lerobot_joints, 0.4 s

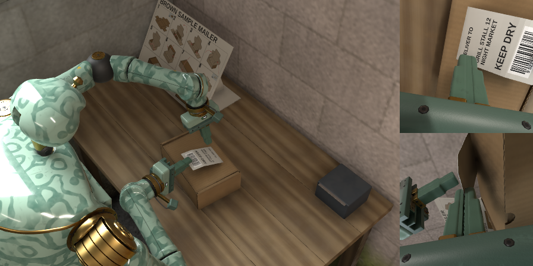R joints 34 17 -75 119 100 96 -46, 469 -8 119, 99 9 -13, -13 2 -99, 0. L joints 97 15 -89 78 116 -92 -8, 564 7 139, 7 -21 -98, -99 14 -9, 0. Torso joints 267. Base. Camera -53 -779 1283, 40 54 -74, 77 -63 -4
{"right_j1.pos": 33.8, "right_j2.pos": 17.0, "right_j3.pos": -74.9, "right_j4.pos": 119.3, "right_j5.pos": 99.7, "right_j6.pos": 96.1, "right_j7.pos": -46.1, "right_grip.pos": 0, "left_j1.pos": 97.1, "left_j2.pos": 15.0, "left_j3.pos": -88.7, "left_j4.pos": 78.4, "left_j5.pos": 116.1, "left_j6.pos": -92.4, "left_j7.pos": -7.8, "left_grip.pos": 0, "t1.pos": 266.6, "forward.pos": 0.0, "left.pos": 0.0, "turn_left.pos": 0.0}

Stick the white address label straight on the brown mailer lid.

{"right_j1.pos": 33.3, "right_j2.pos": 17.7, "right_j3.pos": -76.2, "right_j4.pos": 116.0, "right_j5.pos": 99.0, "right_j6.pos": 93.9, "right_j7.pos": -41.2, "right_grip.pos": 0, "left_j1.pos": 96.2, "left_j2.pos": 11.7, "left_j3.pos": -90.6, "left_j4.pos": 76.2, "left_j5.pos": 114.1, "left_j6.pos": -89.4, "left_j7.pos": -7.7, "left_grip.pos": 0, "t1.pos": 266.2, "forward.pos": 0.0, "left.pos": 0.0, "turn_left.pos": 0.0}
